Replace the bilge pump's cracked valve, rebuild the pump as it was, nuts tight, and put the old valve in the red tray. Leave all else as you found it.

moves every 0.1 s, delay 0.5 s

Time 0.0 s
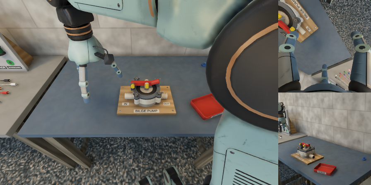C547 R464572328501600500409500459142t500418647i571541647m429541647e531514273

hold
B501502495
B504507484
B507514469
B511521454
B514526442
B516529435
B517531430
B517530432
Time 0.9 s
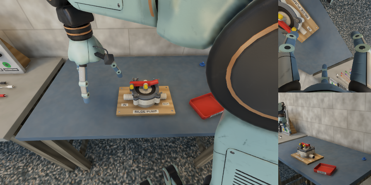C547 R464572328500600500409500459142t500418647i571541647m429541647e530514273

B516527437
B514524444
B510519456
B506513471
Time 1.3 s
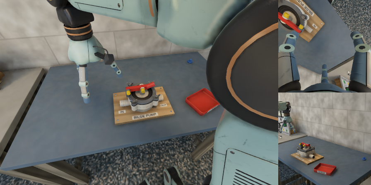C547 R464572328500600500409500459142t500418647i571541647m429541647e532514272

B503506487
hold
hold
hold
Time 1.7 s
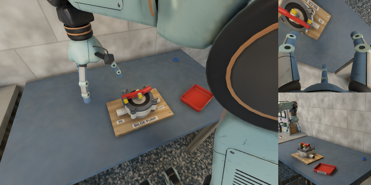C547 R464572328500600500409500459142t500418647i571541647m429541647e532514272

hold
hold
hold
R509499501499500503500
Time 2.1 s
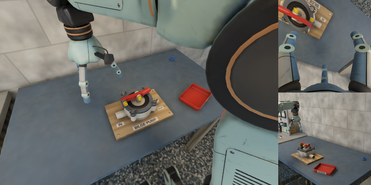C547 R464572328500600500409500459142t500418647i571541647m429541647e531514273

R520500503498501506500
R534506505496501509500
R543514507495501512500
R546520507495502513500
R545524506495502513500
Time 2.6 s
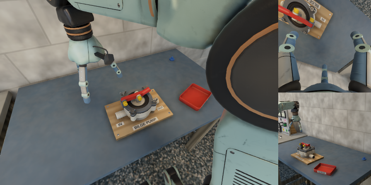C547 R464572328500600500409500459142t500418647i571541647m429541647e531514273

R541528506495502513500
R536530506495502513500
R524527505496501510500
R513522503497501506500
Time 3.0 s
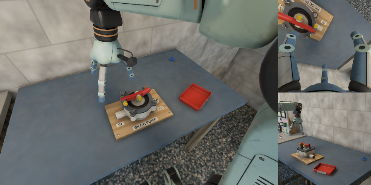C547 R477575330487599494409485461142t500418647i571541647m429541647e541511266

R505512501
R501503499500500500500
hold
hold
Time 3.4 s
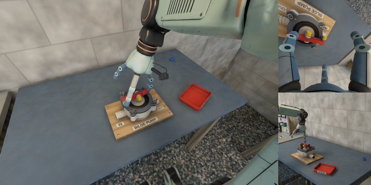C547 R495587333466593487413463466142t500418647i571541647m429541647e544509260

hold
R498507501500499500500
R497515501
R497518500500499500500
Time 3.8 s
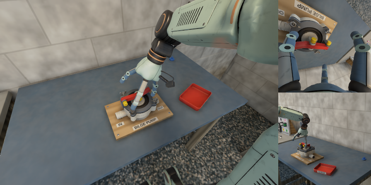C547 R498593333460591485415458468142t500418647i571541647m429541647e543510261

R498518497
R498511493
R499503489
R502500488
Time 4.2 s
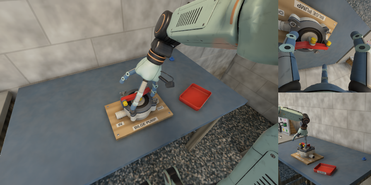C547 R498594333460591485415458468142t500418647i571541647m429541647e543510262

R505500488
R509500490
R512500493
R514500498
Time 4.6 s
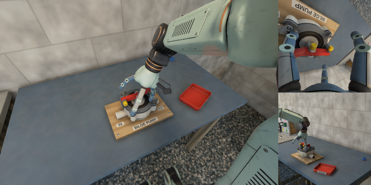C547 R497601332461591484416458467142t500418647i571541647m429541647e543510263

R514500503t500497499
R513500510
R508500516t500495498
R493500521
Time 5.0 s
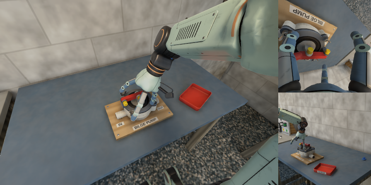C547 R499600327460591485416458466142t500420647i571541647m429541647e544509259

R480500520t500496498
R474500503
R478500483
R501499474t500505502
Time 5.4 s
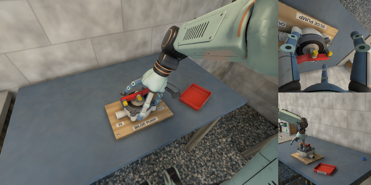C547 R504600328460590485416457467142t500421648i571541647m429541647e544509259

R523500477t500507503
R530499496t500503502
R522500518t500499500
R499501527t500497499
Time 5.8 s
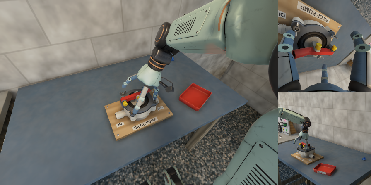C547 R498601333461591484415458467142t500412644i571541647m429541647e542510264

R477500522t500496498
R470499501t500497499
R478500480
R502500473t500504502
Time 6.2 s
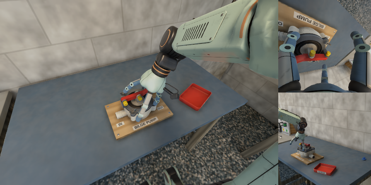C547 R502600326460591485416458466142t500421647i571541647m429541647e544509258

R524500478t500506503
R530499499t500503501
R521500520
R497501526t500497498
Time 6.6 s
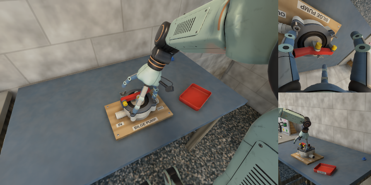C547 R498600334461591484415458467142t500414645i571541647m429541647e542510265

R476500520500500499500t500495498
R471500499
R479500480
R503499474t500504502
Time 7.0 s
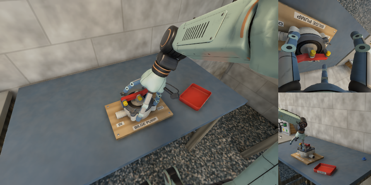C547 R504600328460590485416457466142t500422648i571541647m429541647e544509259

R525500479t500505502
R530500499t500503501
R521500520
R496500526t500497499
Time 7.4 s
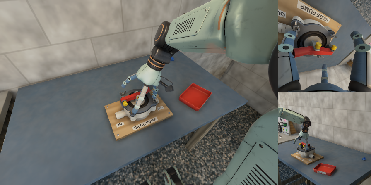C547 R499600335461591484415458467142t500415645i571541647m429541647e542510265

R475500519t500496498
R471500498t500498499
R480500479
R504499473t500504502
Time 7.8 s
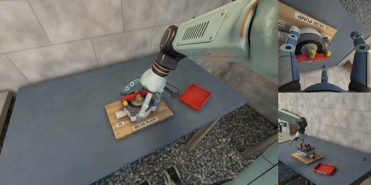C547 R502600327461591485416458466142t500421648i571541647m429541647e544509258

R524500479t500505502
R525499502t500502501
R516499520
R508498516
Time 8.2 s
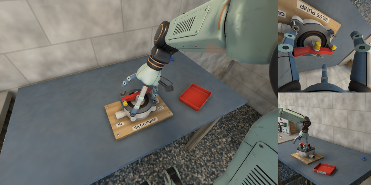C547 R498600333462591484415458467142t500414645i571541647m429541647e543510264

R503495503t500499500
R501491495
R500489494
R500492497
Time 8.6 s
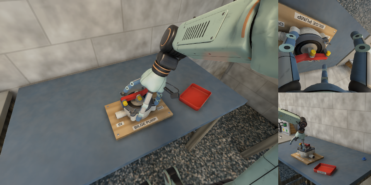C547 R503599328461591485416458467142t500418647i571541647m429541647e544509258

hold
hold
hold
R491496497
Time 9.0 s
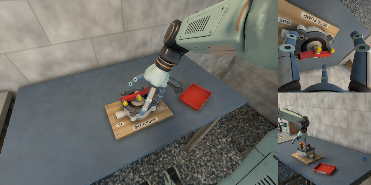C547 R506597331461591485416458467142t500418647i571541647m429541647e543509260

R479491493
R465491488
R454495485
R449499484
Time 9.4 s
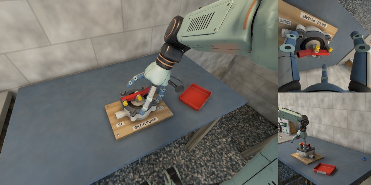C547 R506595330461591485416458467142t500418647i571541647m429541647e544509258

R450502484
R462506487
R475508492
R488505496
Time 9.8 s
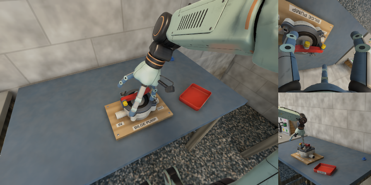C547 R497592327461591485415458467142t500418647i571541647m429541647e545509257

hold
hold
hold
hold
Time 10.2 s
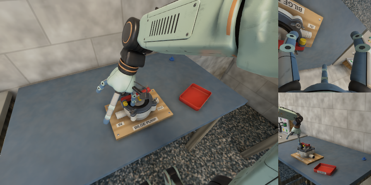C547 R476594320462591485415459466142t500418647i571541647m429541647e545509259

R499506501
R499511501
R499514499500500501500
R498513497
